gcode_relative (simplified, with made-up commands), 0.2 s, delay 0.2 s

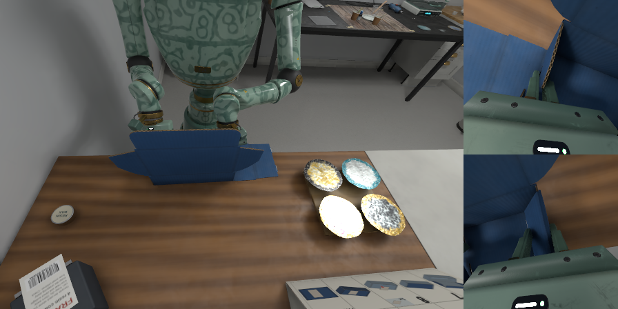R 464 -117 852, 49 8 -87, 9 -100 -4, 36. L 444 114 818, 43 12 -89, 25 -97 -1, 8. Base. Camera 854 72 1395, -61 7 -79, 0 100 8

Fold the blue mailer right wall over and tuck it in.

T1 G91 G1 X0.2 Y0.6 Z-0.1 A0.2 B0.0 C0.2 S24.7
T2 G91 G1 X0.0 Y0.0 Z0.0 A0.0 B0.0 C0.0 S9.0
